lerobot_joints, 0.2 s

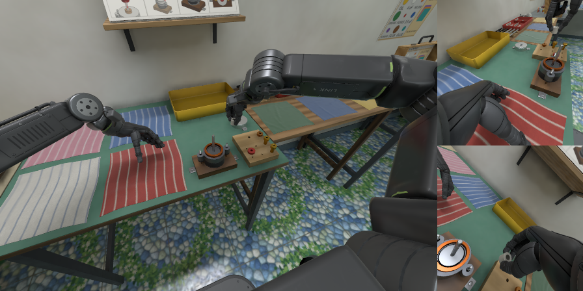R joints 123 60 -114 119 -105 65 -121, 513 -221 157, 1 0 -100, 100 8 1, 11, tips 13 27 105, 20 51 105, 5 49 106, -8 35 49, -18 35 44. L joints 90 34 -90 81 113 -64 15, 536 50 85, -52 -23 -83, -72 63 28, 81, tips 13 10 103, 18 -89 104, 3 -90 105, -11 -90 102, -24 -88 86. Torso joints 595. Base. Head -20 45. Camera 130 -29 468, 66 -24 -71, -34 -94 0
{"right_j1.pos": 122.8, "right_j2.pos": 60.3, "right_j3.pos": -113.6, "right_j4.pos": 119.2, "right_j5.pos": -105.1, "right_j6.pos": 65.0, "right_j7.pos": -121.3, "right_grip.pos": 13, "right_thumb_x.pos": 12.8, "right_thumb_y.pos": 26.6, "right_thumb_z.pos": 104.6, "right_index_x.pos": 20.0, "right_index_y.pos": 51.1, "right_index_z.pos": 105.3, "right_middle_x.pos": 4.7, "right_middle_y.pos": 48.6, "right_middle_z.pos": 105.7, "right_ring_x.pos": -8.2, "right_ring_y.pos": 35.1, "right_ring_z.pos": 48.6, "right_little_x.pos": -18.5, "right_little_y.pos": 34.8, "right_little_z.pos": 44.5, "left_j1.pos": 89.6, "left_j2.pos": 33.8, "left_j3.pos": -89.8, "left_j4.pos": 81.2, "left_j5.pos": 113.5, "left_j6.pos": -64.3, "left_j7.pos": 14.8, "left_grip.pos": 100, "left_thumb_x.pos": 12.6, "left_thumb_y.pos": 10.4, "left_thumb_z.pos": 103.3, "left_index_x.pos": 17.7, "left_index_y.pos": -89.1, "left_index_z.pos": 104.2, "left_middle_x.pos": 3.4, "left_middle_y.pos": -89.6, "left_middle_z.pos": 105.2, "left_ring_x.pos": -10.5, "left_ring_y.pos": -90.1, "left_ring_z.pos": 102.1, "left_little_x.pos": -23.7, "left_little_y.pos": -87.9, "left_little_z.pos": 85.7, "t1.pos": 595.5, "forward.pos": 0.0, "left.pos": 0.0, "turn_left.pos": 0.0, "pan.pos": -20.0, "tilt.pos": 44.9}

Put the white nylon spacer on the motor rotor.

{"right_j1.pos": 124.3, "right_j2.pos": 56.4, "right_j3.pos": -111.6, "right_j4.pos": 120.9, "right_j5.pos": -102.2, "right_j6.pos": 66.8, "right_j7.pos": -118.2, "right_grip.pos": 0, "right_thumb_x.pos": 12.8, "right_thumb_y.pos": 33.6, "right_thumb_z.pos": 102.7, "right_index_x.pos": 19.5, "right_index_y.pos": 47.8, "right_index_z.pos": 103.9, "right_middle_x.pos": 4.7, "right_middle_y.pos": 45.3, "right_middle_z.pos": 104.4, "right_ring_x.pos": -8.2, "right_ring_y.pos": 35.1, "right_ring_z.pos": 48.5, "right_little_x.pos": -17.9, "right_little_y.pos": 34.5, "right_little_z.pos": 43.8, "left_j1.pos": 89.5, "left_j2.pos": 33.8, "left_j3.pos": -89.8, "left_j4.pos": 81.2, "left_j5.pos": 113.4, "left_j6.pos": -64.2, "left_j7.pos": 14.8, "left_grip.pos": 100, "left_thumb_x.pos": 12.6, "left_thumb_y.pos": 10.4, "left_thumb_z.pos": 103.3, "left_index_x.pos": 17.7, "left_index_y.pos": -89.1, "left_index_z.pos": 104.2, "left_middle_x.pos": 3.4, "left_middle_y.pos": -89.6, "left_middle_z.pos": 105.2, "left_ring_x.pos": -10.5, "left_ring_y.pos": -90.1, "left_ring_z.pos": 102.1, "left_little_x.pos": -23.7, "left_little_y.pos": -87.9, "left_little_z.pos": 85.7, "t1.pos": 595.6, "forward.pos": 0.0, "left.pos": 0.1, "turn_left.pos": 0.0, "pan.pos": -20.0, "tilt.pos": 44.9}
